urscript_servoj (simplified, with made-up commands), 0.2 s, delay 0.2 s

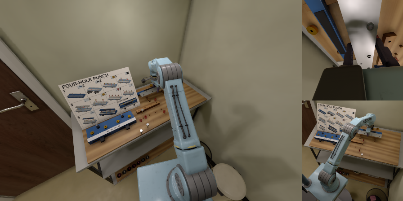R joints -2 51 -5 65 -17 75 47, 708 -2 88, 0 0 -100, -94 -33 0, 47. Torso joints 472. Head -12 45. Camera 20 168 642, 69 -14 -71, -20 -98 0
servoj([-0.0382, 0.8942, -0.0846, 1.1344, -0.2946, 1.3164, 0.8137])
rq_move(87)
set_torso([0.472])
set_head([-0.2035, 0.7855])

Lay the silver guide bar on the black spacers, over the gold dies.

servoj([-0.0833, 0.7818, -0.1066, 1.0955, -0.3616, 1.5105, 0.7739])
rq_move(122)
set_head([-0.2023, 0.7859])
